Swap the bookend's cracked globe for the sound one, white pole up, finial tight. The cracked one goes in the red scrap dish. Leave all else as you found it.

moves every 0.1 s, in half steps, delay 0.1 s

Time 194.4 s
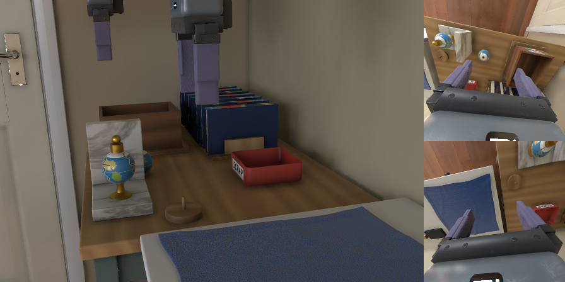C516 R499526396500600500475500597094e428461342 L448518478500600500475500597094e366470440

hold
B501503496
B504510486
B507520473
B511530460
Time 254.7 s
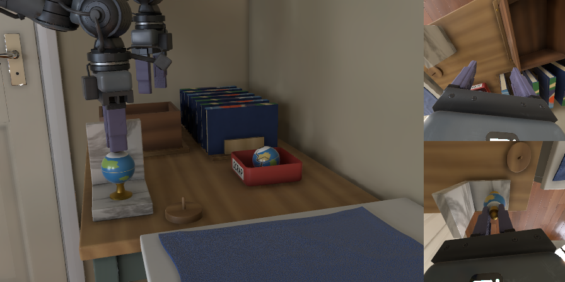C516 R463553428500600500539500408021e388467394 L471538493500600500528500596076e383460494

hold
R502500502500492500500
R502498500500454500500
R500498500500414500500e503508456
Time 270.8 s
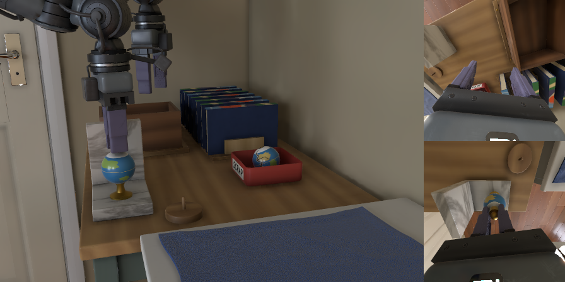C516 R463553428500600500539500408024e388467394 L471538493500600500528500596076e383460494

hold
R502500502
R502500502500490500500
R502500502500452500500
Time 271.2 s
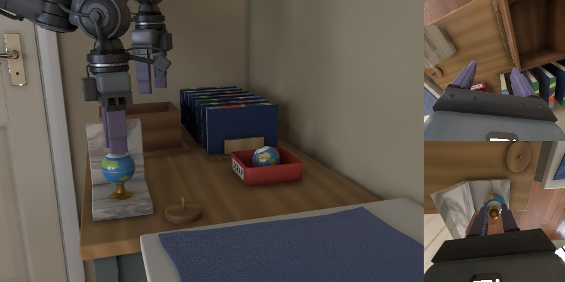C516 R462553428500600500539500408031e388467394 L471538493500600500528500596076e383460494

R502500500500412500500
R500500496500396500500e508508452
R500500498500394500500
R500500500500392500500
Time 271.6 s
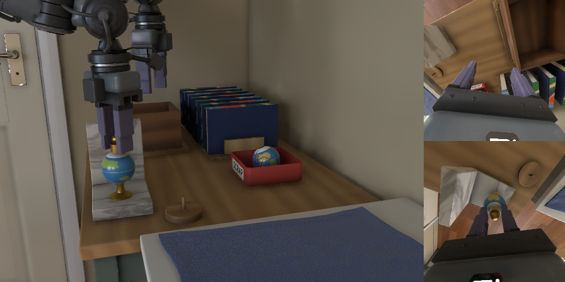C516 R463553428500600499588500452031e390469385 L471538493500600500528500596076e383460494

R500500502502392500500
R500500500502394502500
R500500500500394502500e524498472
R500500500500394500500
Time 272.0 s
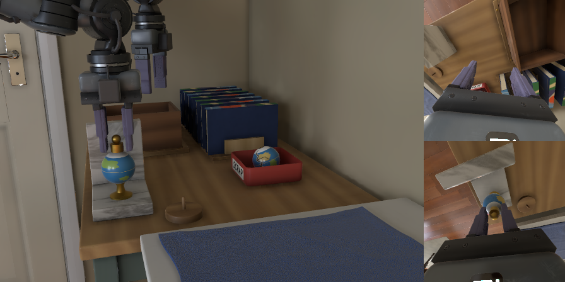C516 R463553428500600500597500523031e392469380 L471538493500600500528500596076e383460494

R500500498502394500500
R500500500502394502500
R502500502500394502500e542492479
R502500502500394500500
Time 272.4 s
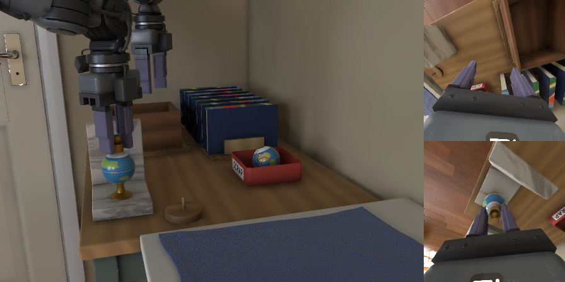C516 R463553429500600500539500592031e401468373 L471538493500600500528500596076e383460494

R500500498500394500500
R498500500500394502500
R500500500500394502500e559480482
R502498502502394502500
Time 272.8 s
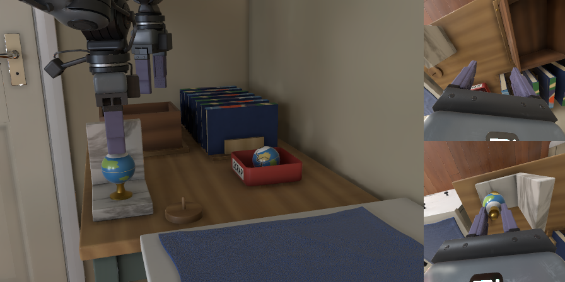C516 R462553428501600499468501595031e409466369 L471538493500600500528500596076e383460494

R502500498500394502500
R500500502500394500500
R500500502500394500500
R500500500500394502500
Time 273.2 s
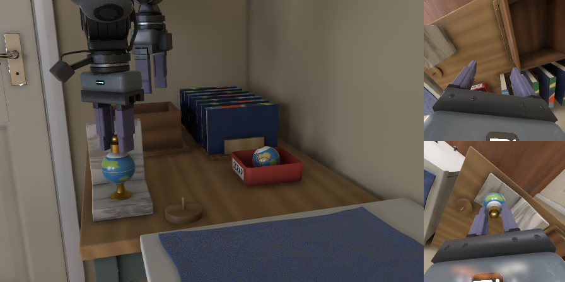C516 R463553429501600500405501530031e425459365 L471538493500600500528500596076e383460494

R500500500500394502500
R500498500500394500500
R500498500500394500500
R500500500500392500500e550462506
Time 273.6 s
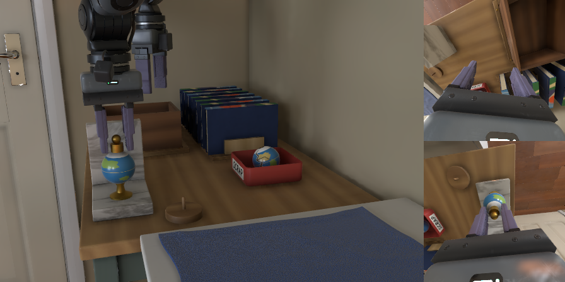C516 R463553428500600500409500459031e433453365 L471538493500600500528500596076e383460494

R502500500500392500500
R502498500500394502500
R498500500500394502500
R500500500500394500500
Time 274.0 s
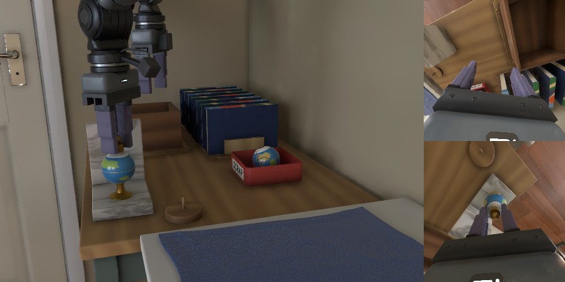C516 R463553428500600500479500402031e445443368 L471538493500600500528500596076e383460494

R500500500500394500500
R500498502500392500500
R500500500500400500500e521476514
R500500500500440500500
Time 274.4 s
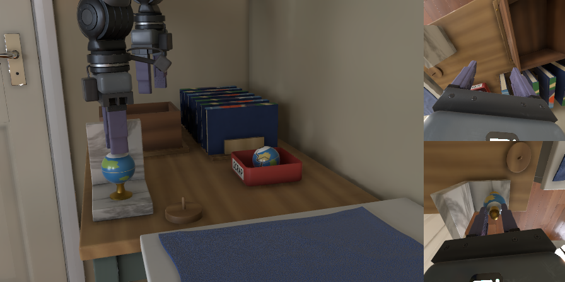C516 R463553429500600500549499413031e451437371 L471538493500600500528500596076e383460494

R498500500500480502500
hold
R502500500500502500469
hold
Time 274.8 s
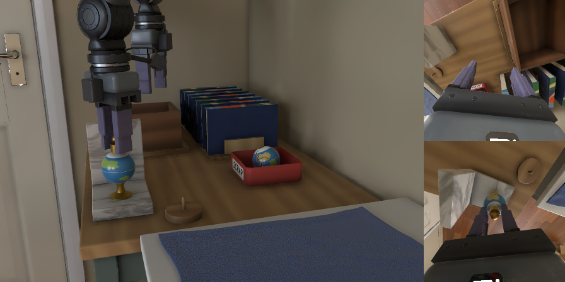C516 R463553428500600500571500430031e452436372 L471538493500600500528500596076e383460494

hold
hold
hold
hold
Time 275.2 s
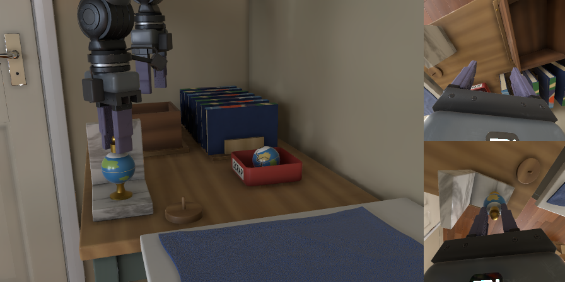C516 R463553428500600500571500429021e452436372 L471538493500600500528500596076e383460494

hold
hold
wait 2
R500500500500544500500
R500500500500590500500
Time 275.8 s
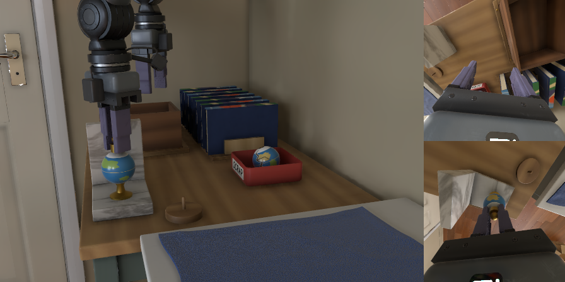C516 R463553428500600500560500420020e451437371 L471538493500600500528500596076e383460494

R500500500500604500500
R498500502500604500500
R498500502500604500500
R498500502500606500500
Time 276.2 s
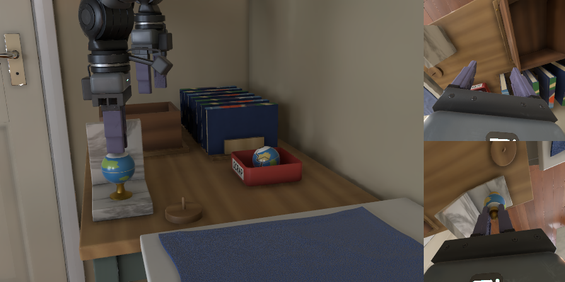C516 R463553428500600500495500400020e445443368 L471538493500600500528500596076e383460494

R500500502500606500500
R500500502500604500500
R500500502500604500500
R500500502502604500500
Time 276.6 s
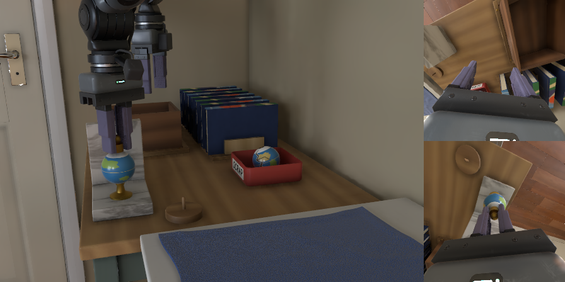C516 R463553428500600500418500443020e434453365 L471538493500600500528500596076e383460494

R500500504502604500500
R500500504500604500500
R500500504500604500500
R500500504500604500500
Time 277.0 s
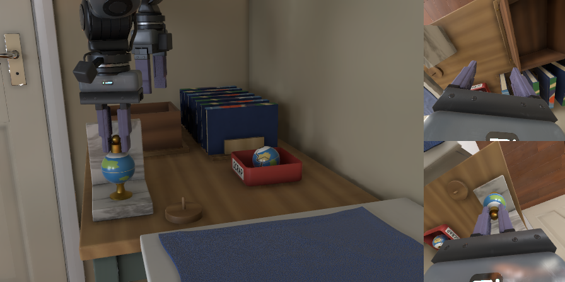C516 R463553428500600500401500510020e426458366 L471538493500600500528500596076e383460494

R500500504500604498500
R502500504500606498500
R502500504502606500500
R502500502502604500500
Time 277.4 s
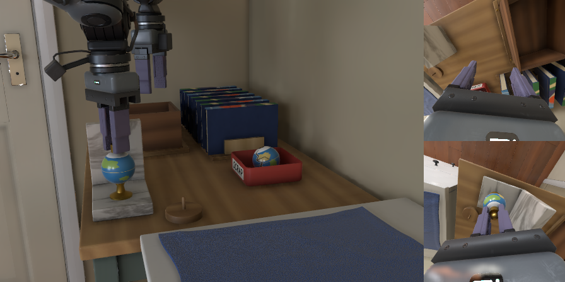C516 R462553428500600500448500585020e410465369 L470538493500600500528500596076e383460494

R502500502500604500500
R502500502500604498500
R502500502500604498500
R502500502500596500500
